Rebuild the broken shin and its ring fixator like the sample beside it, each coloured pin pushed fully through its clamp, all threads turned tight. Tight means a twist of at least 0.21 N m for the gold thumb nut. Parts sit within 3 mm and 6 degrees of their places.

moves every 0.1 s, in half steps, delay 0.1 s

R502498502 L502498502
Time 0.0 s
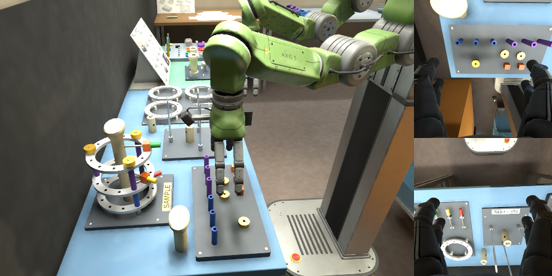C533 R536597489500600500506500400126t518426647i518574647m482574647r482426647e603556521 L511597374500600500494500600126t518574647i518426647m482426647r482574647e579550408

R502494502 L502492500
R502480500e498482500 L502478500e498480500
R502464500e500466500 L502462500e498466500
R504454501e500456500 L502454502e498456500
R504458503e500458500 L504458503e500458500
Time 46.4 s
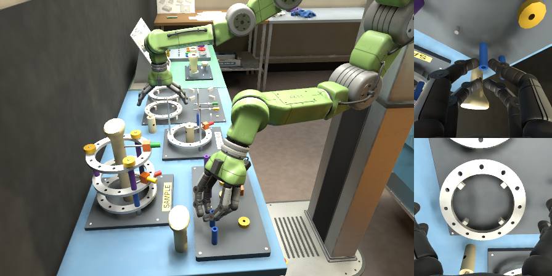C533 R456630519499600509600500508126t518405632i518595633m482594634r482404633e531549517 L502626366464587466569500428013t518515647i518486647m482494647r482509647e595570420

Lr500495500
Lt500495498i500508497m500506496r500494497
Lt500490496i500515494m500514492r500487493
Lt500486494i500521490m500520488r500481489
L502496500i500519491r500482490
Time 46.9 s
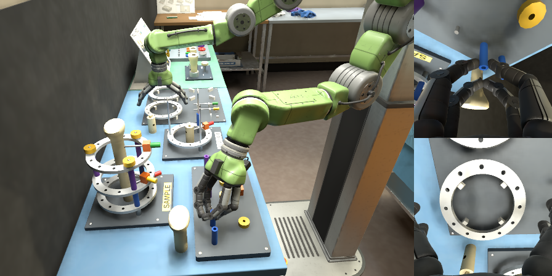C533 R456630519499600509600500508126t518405632i518595633m482594634r482404633e531549517 L502626366464587466569500428008t518513646i518488646m482496646r482506646e595570420

L502484500m500518490
L502468502
L500444520500506502500
L498428542500514500500i500518492
L498426565500520500500
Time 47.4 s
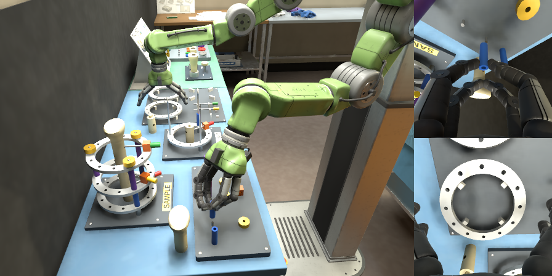C533 R456630519499600509600500508126t518405632i518595633m482594634r482404633e531549517 L501616370462587467566500425008t518512646i518489646m482496646r482506646e596569421

L495434578500522500500
L493442588500522500500
L492446592500522500500
L492448592502522500500
L492450594502522500500
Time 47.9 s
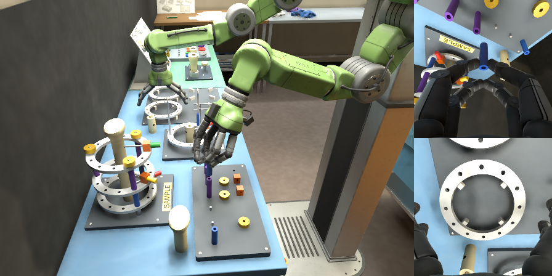C533 R456630519499600509600500508126t518405632i518595633m482594634r482404633e531549517 L499601392456586474550500414008t518512646i518489646m482496646r482506646e600566422

L492452594502524500500
L491452596502524498500
L491452596502522498500
L491452596500522500500
L491452596500522500500
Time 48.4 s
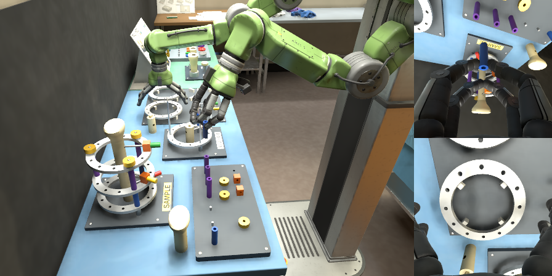C533 R456630519499600509600500508126t518405632i518595633m482594634r482404633e531549517 L496588417453586484533500405008t518512646i518489646m482496646r482506646e598563422

L492452594502522500500
L491454596502522500500
L491462596502524498500
L491476596502522498500
L493492588502520500500e472498519
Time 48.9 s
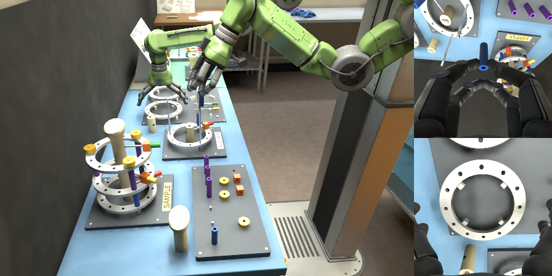C533 R456630519499600509600500508126t518405632i518595633m482594634r482404633e531549517 L493578442451587494514500401008t518512646i518489646m482496646r482506646e590560425

L497512556500514500500e488508512
Re498500500 L500524522500508500500e498512502
R502496498 L502520502
hold
L503500496502500500500
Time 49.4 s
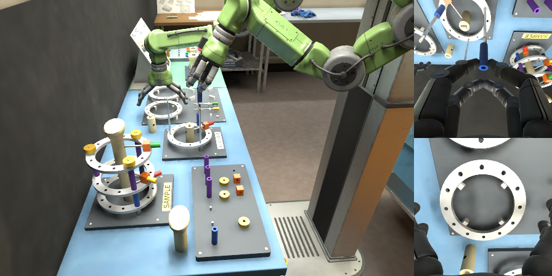C533 R456630519499600508600500508126t518405632i518595633m482594634r482404633e531549517 L492582450450587497507500400008t518512646i518489646m482496646r482506646e588561426

hold
hold
L502502498
L502506498
L502508498
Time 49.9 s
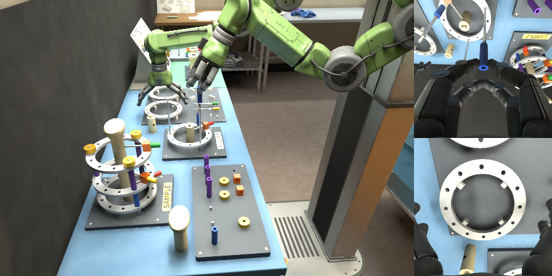C533 R456630519499600508600500508126t518405632i518595633m482594634r482404633e531549517 L492583449450587497507501400008t518512646i518489646m482496646r482506646e589561426

L502510498
L502510498
L502508498
hold
hold
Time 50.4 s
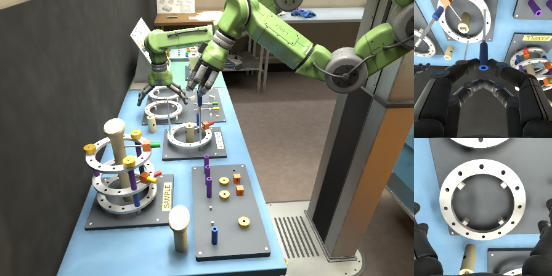C533 R456630519499600509600500508126t518405632i518595633m482594634r482404633e531549517 L492585449450587497507501400008t518512646i518489646m482496646r482506646e590562426

hold
hold
hold
L502498498
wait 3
Re496484499 L502516498e505494497
L502534498e513498496
L504554501e513508494
L504570501
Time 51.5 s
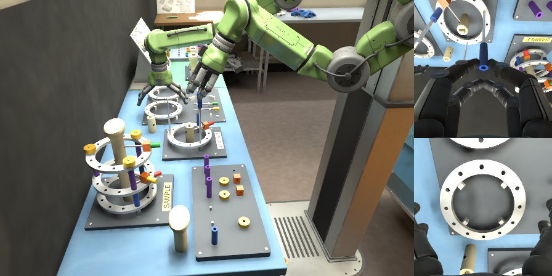C533 R456630519499600509600500508126t518405632i518595633m482594634r482404633e531548517 L492590449450587497507501400008t518512646i518489646m482496646r482506646e592562425

L502576498
L502576498
L502576498
L502574498
L502560498
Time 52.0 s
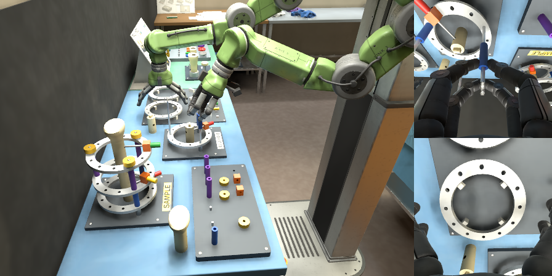C533 R456630519499600509600500508126t518405632i518595633m482594634r482404633e531548517 L492609449450587497507501400008t518512646i518488646m482496646r482506646e595567424

L502544498
L502532500
L502524500
L504512501
hold
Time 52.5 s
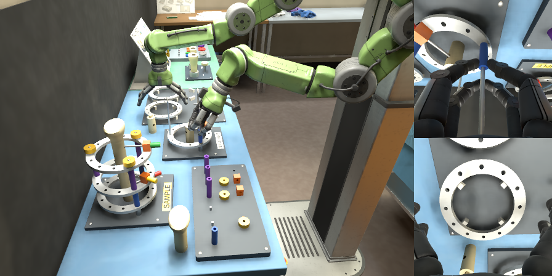C533 R456630519499600509600500508126t518405632i518595633m482594634r482404633e531548517 L492619449450587497507501400008t518512646i518488646m482496646r482506646e596568423

L502498498
hold
Lt500491496i500514494m500514493r500487493
Lt500497499i500505498m500505498r500495498
Lt500501500i500499500m500499500r500501500
Lt500501500i500499500r500501500
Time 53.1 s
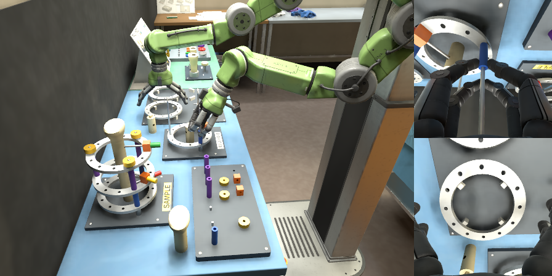C533 R456630519499600509600500508126t518405632i518595633m482594634r482404633e531548517 L492620449450587497507501400011t518513646i518486647m482494646r482508646e596568423

L502496500t500502500i500499500m500498500r500501500
Lt500502500i500498500m500498500r500502500
L502498500t500506500i500495500m500493500r500507500
Lt500506500i500494500m500488500r500510500
L502488498t500504500i500496500
L502468498t500501500
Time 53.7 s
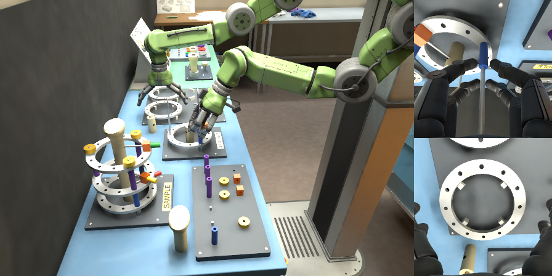C533 R456630519499600509600500508126t518405632i518595633m482594634r482404633e531548517 L492619449450587497507501400022t518519646i518481647m482486646r482515646e596568423

L502438500
L502410500
L502390500500498500500m500499500r500501500
L503386496
L504406470500492500500
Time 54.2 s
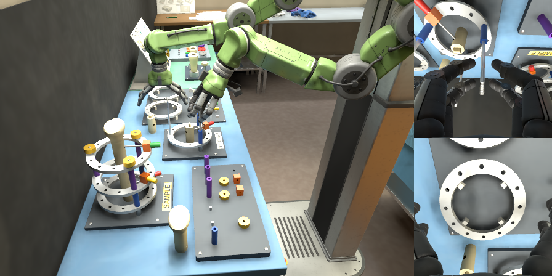C533 R456630519499600509600500508126t518405632i518595633m482594634r482404633e531548517 L493599449450587497507501400023t518520646i518481647m482481646r482519646e593563424

L508436430500482500500
L513468401500476498500
L514490387500476500500
L514504385498476500500
L514510385498476500500
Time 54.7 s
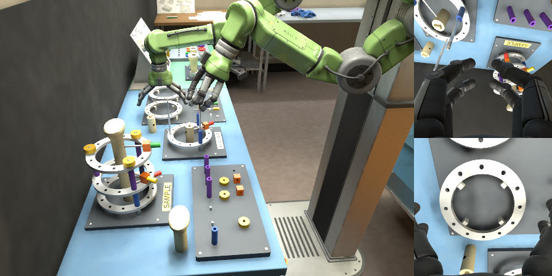C533 R456630519499600508600500508126t518405632i518595633m482594634r482404633e531548517 L495588428451587490523502403023t518520646i518481647m482481646r482519646e597562422

Re496496499 L514512387498476500500e509510498
L514514389498476502500
L512514388498474502500
L514514387498474500500
L514514387498476500500
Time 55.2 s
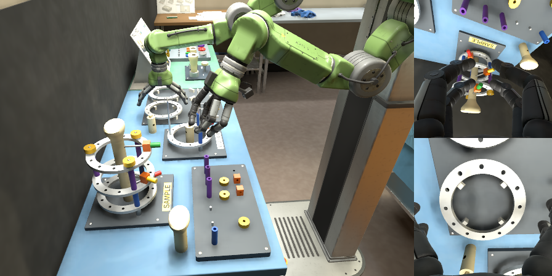C533 R456630519499600508600500508126t518405632i518595633m482594634r482404633e531548517 L498591398455587479543501410023t518520646i518481647m482481646r482519646e598563422

L514516387498476500500
L512520386498474500500
L511528390498474502500
L512540394498476502500
L511554402498476500500
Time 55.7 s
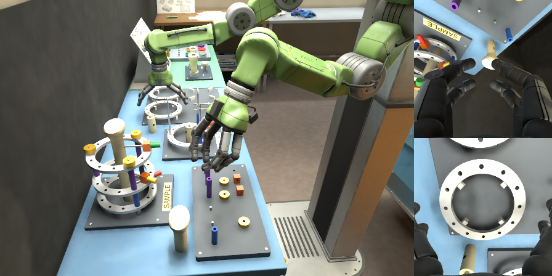C533 R456630519499600509600500508126t518405632i518595633m482594634r482404633e531548517 L502597369460587470562501421023t518520646i518481647m482481646r482519646e594564419

L509572420498476500500
L505588444498476500500
L504582468498482502500
L502560488498490502500
L502534500
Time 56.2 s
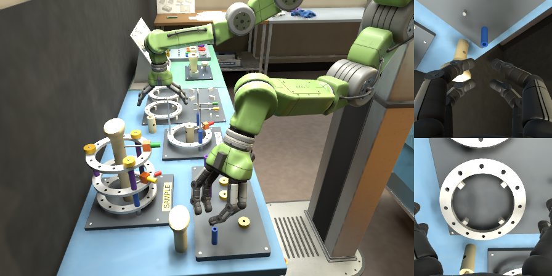C533 R456630519499600509600500508126t518405632i518595633m482594634r482404633e531548517 L504616353467587463575501434023t518520646i518481647m482481646r482519646e591567417

hold
hold
hold
hold
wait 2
L500500500
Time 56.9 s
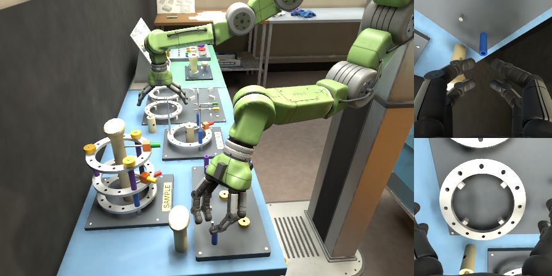C533 R456630519499600509600500508126t518405632i518595633m482594634r482404633e531548517 L503619353467586462575500434023t518520646i518481647m482481646r482519646e591568417

hold
hold
L502510502500498500500
L502522502
L502530500
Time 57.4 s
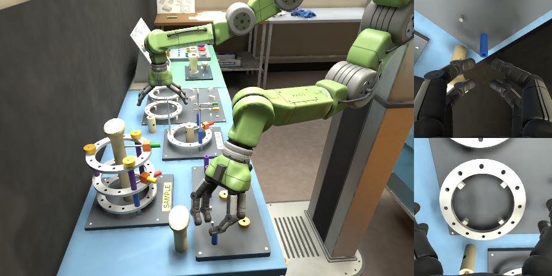C533 R456630519499600509600500508126t518405632i518595633m482594634r482404633e531548517 L503622354467587462576500435023t518520646i518481647m482481646r482519646e590568417

L502528500t500498500i500503500m500502500r500498500
L502518500t500496500i500505500m500504500r500496500
L502510500i500505500
Lt500496500i500505500m500504500r500496500
Lt500496500i500505500m500504500r500496500
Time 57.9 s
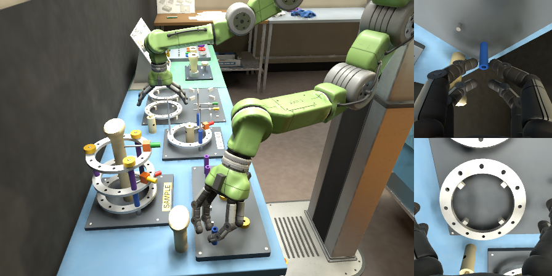C533 R456630519499600509600500508126t518405632i518595633m482594634r482404633e531548517 L503626353467587462576500435014t518516646i518485647m482484646r482516646e590569417

Li500505500m500504500r500496500
Lt500501500i500501499m500504500r500496500
Li500500499m500504500r500496500
Lt500501500m500504500r500496500
Lm500504500r500496500
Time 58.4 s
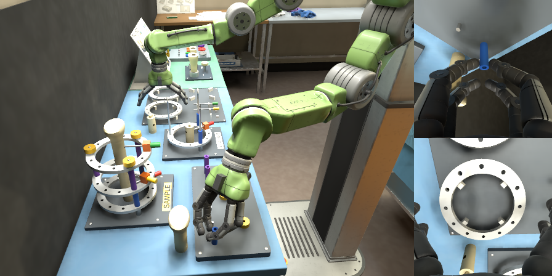C533 R456630519499600509600500508126t518405632i518595633m482594634r482404633e531548517 L503626353467586462576500435013t518516646i518487646m482490646r482510646e590569417

Lm500505500r500496500
Lm500505500r500496500
Lt500497499i500504499m500503499r500497499
Lt500491497i500512496m500510495r500489495
Lt500495500i500504500m500503500r500497500
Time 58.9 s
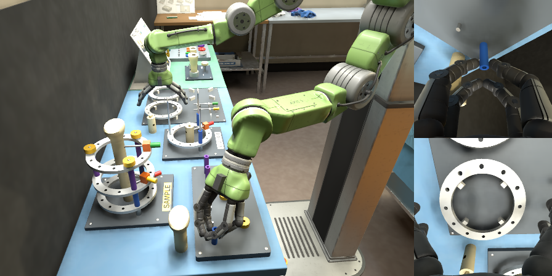C533 R456630519499600509600500508126t518405632i518595633m482594634r482404633e531548517 L503626353467586462576500435010t518515646i518488646m482494646r482507646e590569417

Lt500496499i500505498m500507497r500493497
Lt500492496i500512494m500514493r500486493
Lt500488494i500520490m500521489r500480489
Li500518491m500520489
Lt500487494
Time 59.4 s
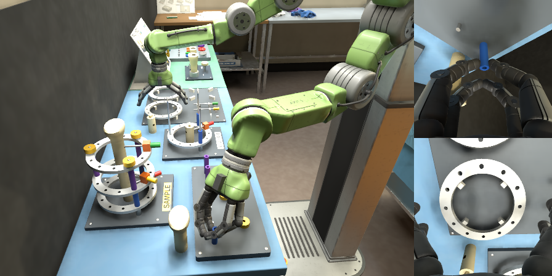C533 R456630519499600509600500508126t518405632i518595633m482594634r482404633e531548517 L503626353467586462576500435008t518513646i518490645m482495646r482506646e590569417

Lr500480490
L502496500i500517493
L502482502
L501464506500502500500
L495444526500508500500
